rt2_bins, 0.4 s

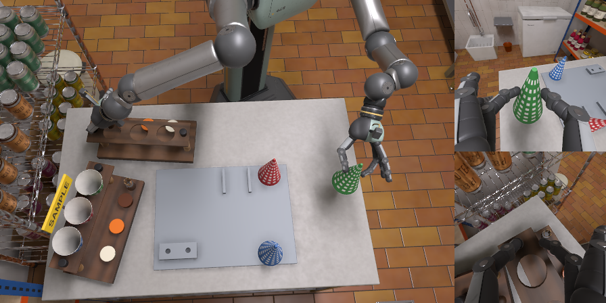R 159 -745 182, -48 -33 -82, -54 84 -2, 30, tips 0 -25 146, 23 101 130, 0 23 147, -23 102 129. L 710 -165 262, 61 -58 -54, -69 -73 1, 32, tips 0 26 145, 23 -87 141, 0 -24 147, -23 -86 140. Base. Camera 849 -661 1255, -34 19 -92, 49 87 1

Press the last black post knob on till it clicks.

0 128 127 130 128 128 128 188 128 128 127 128 128 128 128 128 128 128 128 128 128 128 128 128 128 128 221 128 128 128 128 128 128 128 128 128 128 128 128 128 128 128
